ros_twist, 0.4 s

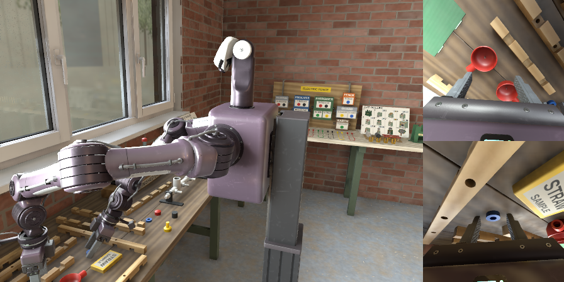R 558 167 16, 41 40 -82, -70 71 0, 50. L 515 402 86, -1 0 -100, 64 -77 -1, 82. Base. Camera -150 905 692, 31 -91 -27, -95 -32 2

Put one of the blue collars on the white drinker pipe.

right_twist: {linear: {x: -0.001, y: 0.001, z: -0.004}, angular: {x: 0.00, y: 0.01, z: 0.00}}
right_gripper: {position: 0.000}
left_twist: {linear: {x: -0.001, y: 0.001, z: 0.000}, angular: {x: 0.00, y: 0.00, z: 0.00}}
left_gripper: {position: 0.082}
cmd_vel: {linear: {x: 0.000, y: 0.000}, angular: {z: 0.000}}
